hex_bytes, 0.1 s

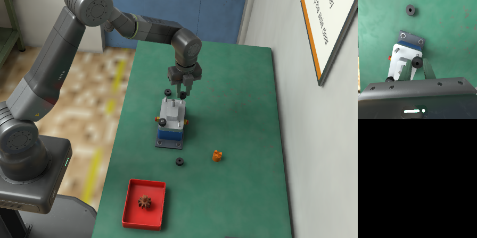R 79 1044 1047, 1 100 0, 94 -1 33, 27. Base. Camera 1175, 5 75 66, 100 -6 0

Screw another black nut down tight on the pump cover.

807801818800800800FF8800800800
